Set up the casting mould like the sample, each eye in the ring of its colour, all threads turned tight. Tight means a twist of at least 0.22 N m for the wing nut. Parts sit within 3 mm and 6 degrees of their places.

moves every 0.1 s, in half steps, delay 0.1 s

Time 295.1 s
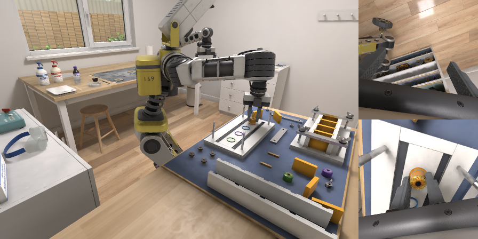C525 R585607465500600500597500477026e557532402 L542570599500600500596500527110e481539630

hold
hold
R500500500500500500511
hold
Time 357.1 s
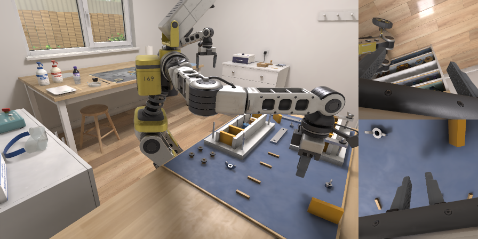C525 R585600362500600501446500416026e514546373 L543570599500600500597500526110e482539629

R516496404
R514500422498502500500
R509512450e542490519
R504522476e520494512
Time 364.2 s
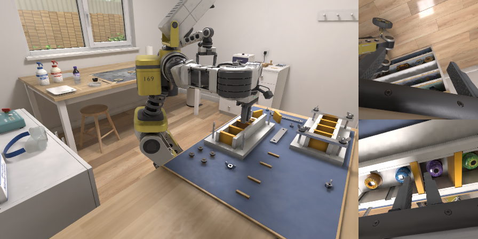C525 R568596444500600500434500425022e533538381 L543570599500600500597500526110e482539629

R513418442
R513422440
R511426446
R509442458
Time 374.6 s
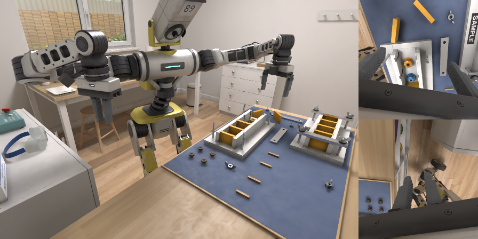C525 R442570383500600500407500536022e379537410 L607575473500600500549500413110e600539542

L490536524500500498460
L483562542500500498460
L479578552500500500460e473552555
L475586558500500500471e465558561
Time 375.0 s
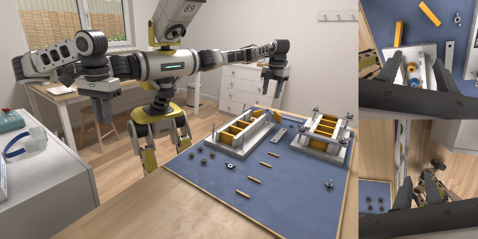C525 R442570383500600500407500536022e379537410 L605582478501600500549500413055e598543548

L477584556e461556559
L483568538e469538541
L492550520e482520522
L496528508
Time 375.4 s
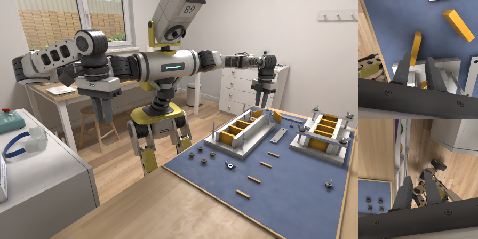C525 R442570383500600500407500536022e379538410 L600600489501600500549499413026e589555560

hold
hold
hold
hold
L500512500
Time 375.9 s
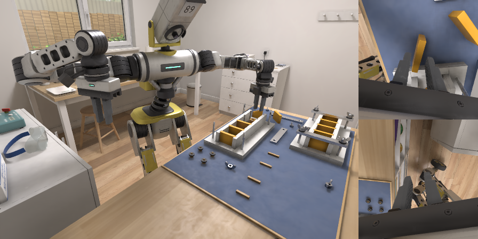C525 R442570383500600500407500536022e379538410 L599603489501600500549500413026e589555561

L500524500
L500528500
L500526500
L500516500
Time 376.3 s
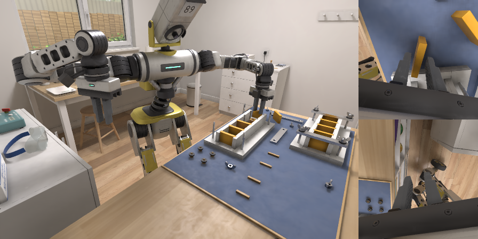C525 R442570383500600500407500536022e379538410 L599607489501600500549500413026e589555561

hold
hold
L500500500500500502474
hold
hold
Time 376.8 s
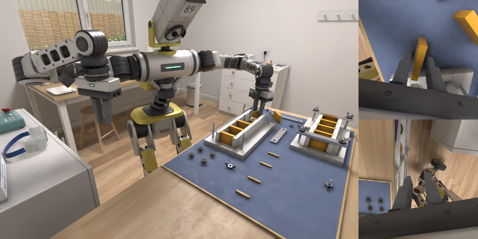C525 R442570383500600500407500536022e379538410 L599609489500600500549500413018e589555561

hold
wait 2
L500482500
L500462498500504500500
L496444490500516500500
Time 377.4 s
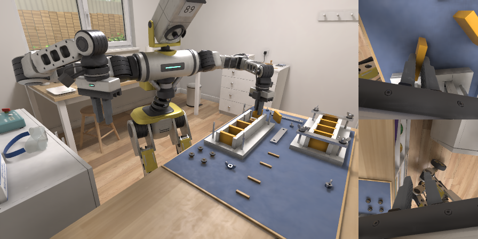C525 R442570383500600500407500536022e379538410 L599607489500600500549500413011e589555561

L490434482502534500500
L487434472500554500500
L483442466500568500500
L481462464500576500500
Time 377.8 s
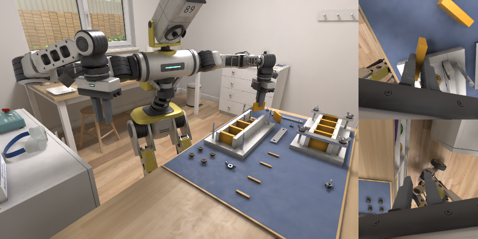C525 R442570383500600500407500536022e379538410 L598594486500600500528500404011e592551557

L481480462500578500500
L481492462500578500500
L481494462500576500500
L483496466500568500500
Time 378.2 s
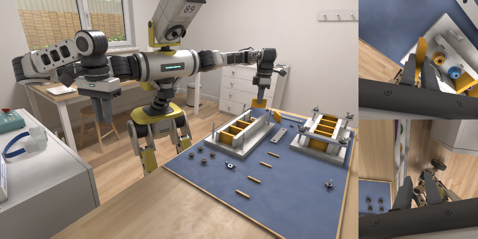C525 R442570383500600500407500536022e379538410 L594589478500600500472501404011e597545549

L485500472500558502500
L490510482500536502500
L496518492500516500500
L500516498498506500500
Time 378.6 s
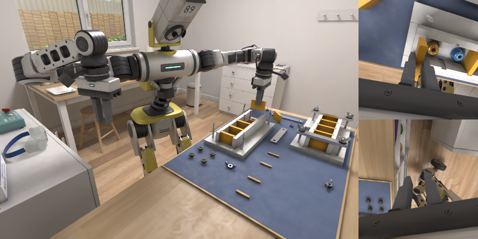C525 R442570383500600500407500536022e379538410 L591589472500600501436501423011e600542543

L500506500
hold
hold
L500504500
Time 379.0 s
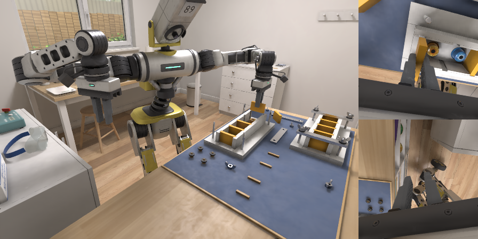C525 R442570383500600500407500536022e379538410 L591591471500600500434500425011e600542543

L500508498500498500500
L500514500
L500520500
L500534500
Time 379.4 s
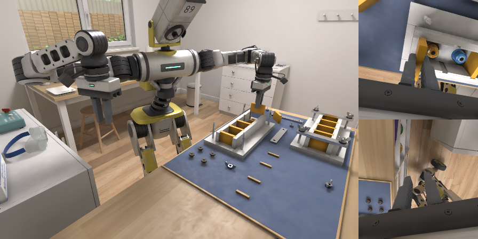C525 R442570383500600500407500536022e379538410 L591593471500600500434500425011e600542543

L500544500
L500544502
L500536500
L500520500
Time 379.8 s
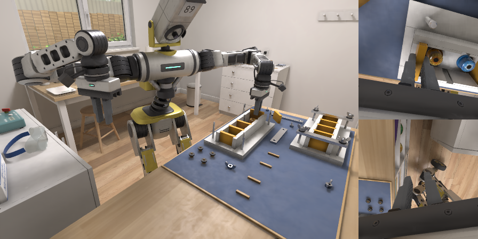C525 R442570383500600500407500536022e379538410 L591602471500600500434500425011e600544543

hold
L500500500
hold
L500500500500500500511
hold
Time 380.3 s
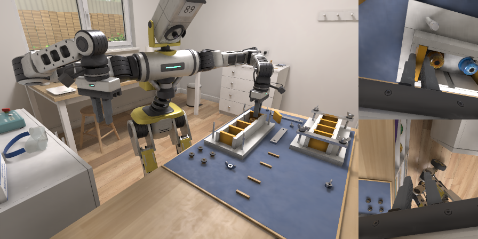C525 R442570383500600500407500536022e379538410 L591604471500600500434500425011e600544543

hold
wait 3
L500480500
L502460500500502500500
L514450504500512500500
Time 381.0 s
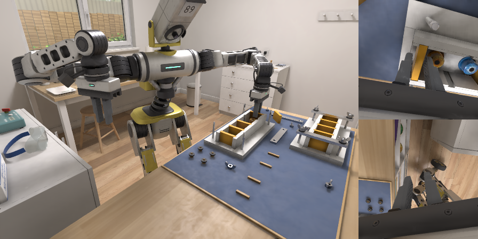C525 R442570383500600500407500536022e379538410 L591602471500600500434500425022e600544543

L532454511502526500500
L558476519500544500500
L580502526500562500504
L595520532500574500500
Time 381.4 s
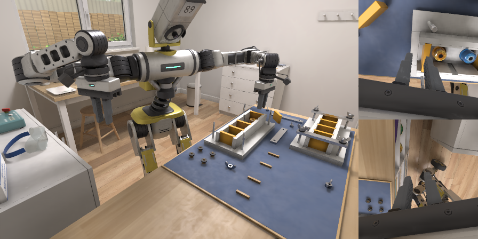C525 R442570383500600500407500536022e379538410 L597593474500600500421500438022e599544545

L599524532500578500500
L585522530500568498500
L566520523500554498500
L542524513500534498500
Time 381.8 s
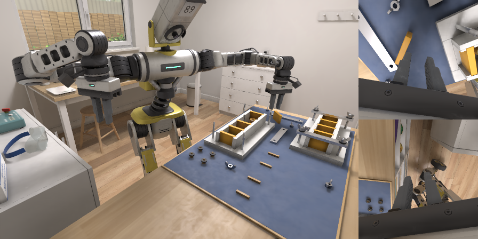C525 R442570383500600500407500536022e379538410 L618598481500600500401500490026e597546550

L520528506500518500500
L506518502
hold
hold
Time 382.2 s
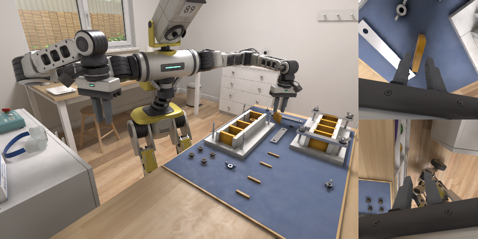C525 R442570383500600500407500536022e379538410 L622602482500600500400500502026e597547550

L500512500
L500524500
L500530500
L500526500
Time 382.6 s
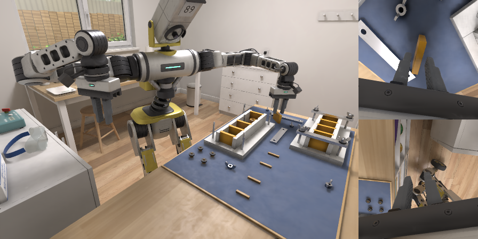C525 R442570383500600500407500536022e379538410 L622606482500600500400500502026e597547550

L498516500
L500506500
L500500500
L500500500500500500474
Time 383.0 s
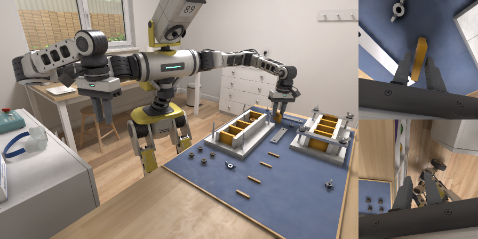C525 R442570383500600500407500536022e379538410 L622609482500600500400500502026e597547550

hold
hold
hold
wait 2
L496480498500498500500
